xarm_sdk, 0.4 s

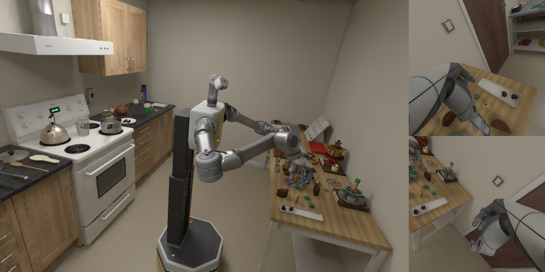R 588 -389 1243, 0 0 -100, 96 30 0, 33, tips 15 26 134, 25 75 135, 7 75 135, -11 43 71. L 655 52 1111, -12 -14 -98, -84 54 3, 74, tips 9 10 133, 17 -112 134, 6 -47 80, -11 -43 71. Base. Camera 360 -1341 1772, -22 90 -37, 96 28 9
right.set_servo_cartesian([588.2, -389.4, 1242.6, -179.8, 0.1, 107.2])
right.set_gripper_position(268)
right.move_thumb(14.6, 26.2, 133.9)
right.move_index(25.4, 75.3, 135.3)
right.move_middle(7.0, 75.1, 135.4)
right.move_ring(-10.6, 43.3, 71.1)
left.set_servo_cartesian([655.0, 51.9, 1110.7, 178.3, -10.4, -122.2])
left.set_gripper_position(603)
left.move_thumb(8.7, 10.1, 133.0)
left.move_index(16.6, -112.1, 134.3)
left.move_middle(6.3, -47.2, 80.2)
left.move_ring(-11.0, -43.1, 71.4)
base.move(0.0, 0.0, 0.0)

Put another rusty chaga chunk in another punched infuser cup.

right.set_servo_cartesian([588.1, -389.2, 1242.7, -179.9, 0.0, 107.2])
right.set_gripper_position(267)
right.move_thumb(14.4, 25.9, 133.9)
right.move_index(25.4, 75.4, 135.3)
right.move_middle(7.0, 75.2, 135.5)
right.move_ring(-10.7, 43.5, 71.0)
left.set_servo_cartesian([634.8, -54.3, 1132.8, 179.8, -2.8, -131.7])
left.set_gripper_position(604)
left.move_thumb(8.8, 9.9, 133.1)
left.move_index(16.9, -112.4, 134.8)
left.move_middle(6.4, -47.2, 80.6)
left.move_ring(-11.0, -43.1, 71.3)
base.move(-0.1, 0.1, 0.0)
